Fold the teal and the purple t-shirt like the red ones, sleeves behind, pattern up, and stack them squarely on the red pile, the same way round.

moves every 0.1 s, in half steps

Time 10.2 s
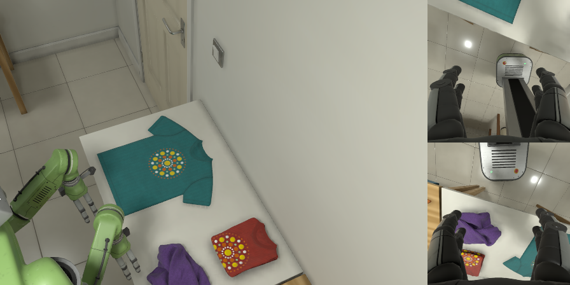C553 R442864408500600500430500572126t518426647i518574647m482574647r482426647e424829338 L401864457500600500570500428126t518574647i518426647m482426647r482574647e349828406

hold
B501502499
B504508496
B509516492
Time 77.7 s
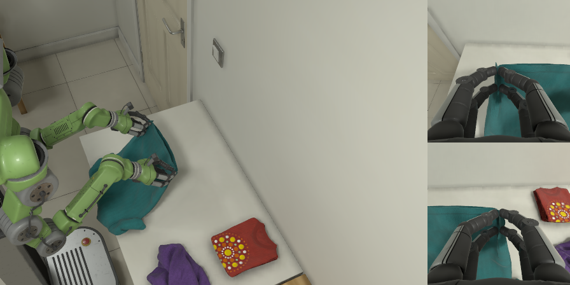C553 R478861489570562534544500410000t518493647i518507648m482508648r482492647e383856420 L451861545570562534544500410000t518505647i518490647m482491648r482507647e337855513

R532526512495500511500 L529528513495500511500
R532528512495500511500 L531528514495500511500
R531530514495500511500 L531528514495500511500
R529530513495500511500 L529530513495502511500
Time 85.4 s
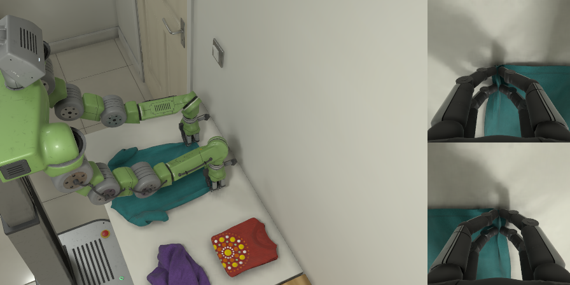C553 R521910509500600500543500410000t518493647i518507648m482508648r482492648e456839467 L494909565500600500543500410000t518505647i518490647m482491648r482507647e420838542

R498500499500500500500
hold
hold
hold
R499500497t501526483i500461472m500461472r500537474 L497500501t500475484i500538474m500538473r500464474
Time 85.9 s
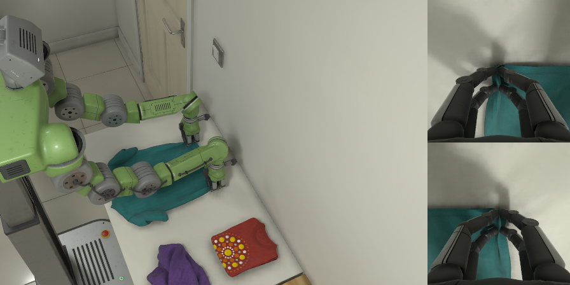C553 R521909509500600500543500410000t518493647i518507648m482508648r482492648e457838467 L494910565500600500543500410000t518505647i518490647m482491648r482507647e421838542

R500500496t501508493i500483488m500483488r500516489 L497500503t500493494i500518490m500517489r500485490
R501500494t501488499i500509498m500509498r500491498 L496500505t500514499i500493498m500492498r500510498
R503500495t501482500i500518499m500517499r500484499 L496500505t500519501i500484500m500483500r500517500
R503498495t500480501i500522500m500520500r500481501 L496500505t500520501i500480501m500480501r500520501
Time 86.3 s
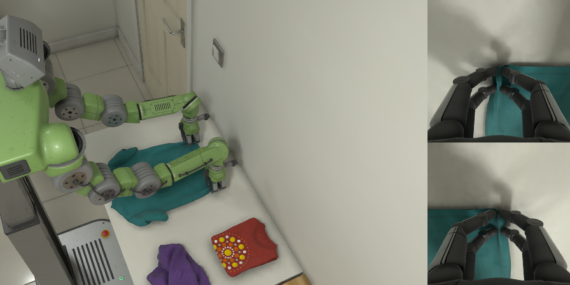C553 R522910508500600500543500410013t519484646i518513646m482514646r482486645e457839466 L494910566500600500543500410014t518516646i518486645m482486646r482514645e420838543

R500498496t500489501i500514501m500513501r500487501 L496498505t500512501i500487501m500487501r500513501
R499498493t500495500i500505500m500505500r500495500 L494498504t500506500m500496500
R501498494t500499500i500499500m500499500r500501500 L494498504
R501498494t500505499i500493499m500493499r500508499 L496498505t500498499i500504499m500505499r500497499
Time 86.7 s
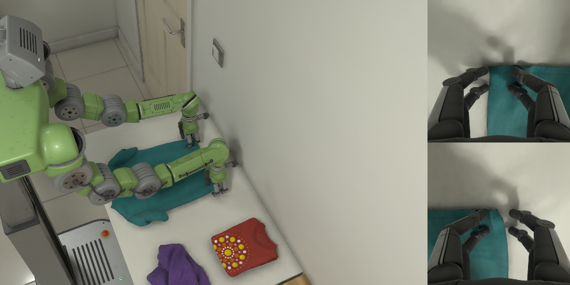C553 R522910507500600500543500410038t519472646i518526646m482526646r482474646e457839466 L493910567500600500543500410039t518528646i518474646m482474647r482526646e420838543

R501498494t500511497i500486496m500486496r500515496 L496498505t500491498i500512497m500511497r500489498
R501498494t500514496i500480494m500480494r500520494 L496498505t500486496i500519494m500518494r500481494
R501498494t500509498i500487496m500487496r500512496 L496498505t500486496i500518494m500518494r500481494
R501498494t500503500i500496500m500496500r500503500 L496498505t500493499i500509498m500509498r500491498
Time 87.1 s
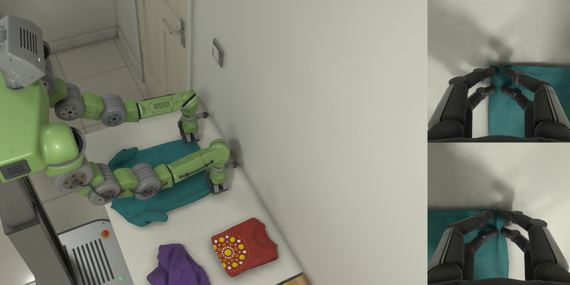C553 R523910506500600500543500410007t519486643i518508641m482509642r482491642e457839465 L493910568500600500543500410009t518515643i518490641m482490642r482510641e420838543

Rt500500502i500503503m500502502r500498502 Lt500499502i500500502m500500502r500500502
R499498497t500498502i500505503m500503503r500497503 L497498501i500496503m500496503r500504503
Ri500504502m500503502r500497502 Lt500502502i500496503r500503503
Rt500499501 Lm500497502r500503502
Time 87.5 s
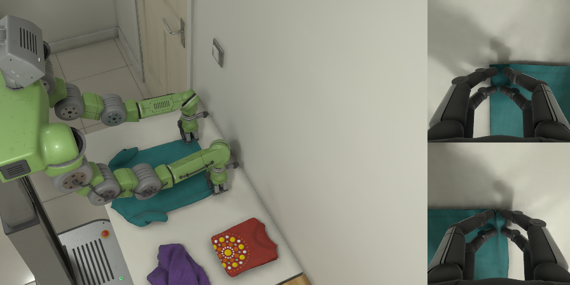C553 R523910505500600500543500410011t519485645i518512644m482511645r482488645e457839465 L493910569500600500543500410008t518514645i518490644m482490644r482511644e420838544

Ri500502501m500502501r500498501 Li500498502
Rt500499501i500502501m500503501 Lt500501501i500498502m500497502r500502501
R496496498i500502501r500498501 L496496498i500498501r500502501
R496490498 L496490498
R498478499 L498478499
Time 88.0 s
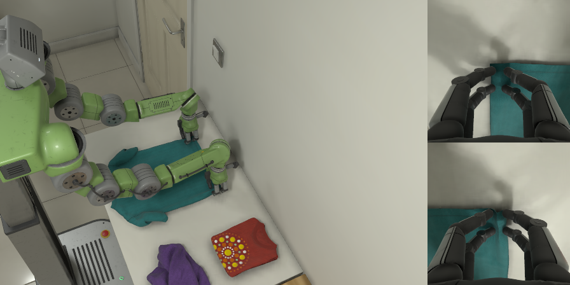C553 R523909505500600500543500410015t519483646i518514646m482514646r482486646e457839465 L493908569500600500543500410013t518516646i518487646m482487646r482513646e419838544

R498466499 L498468499
R499458497t500496500i500506501m500506501r500494501 L498458499t500504501i500494501m500494501r500506501
R497456497t500492500i500511501m500511501r500489501 L496454498t500509501i500489501m500488501r500511501
R496454494 L492454498
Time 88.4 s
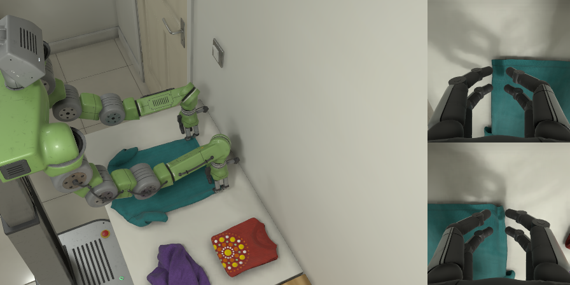C553 R523900505500600500543500410028t519478646i518521647m482521646r482479647e457838465 L492900569500600500543500410026t518522647i518480647m482479647r482520647e419837543

R492454488i500506500m500506500 L487454499t500505500i500493500
R491452481501500498500 L482454501501500498500r500503500
R487456472 L476454500
R484458464501500498500 L467458500501500498500
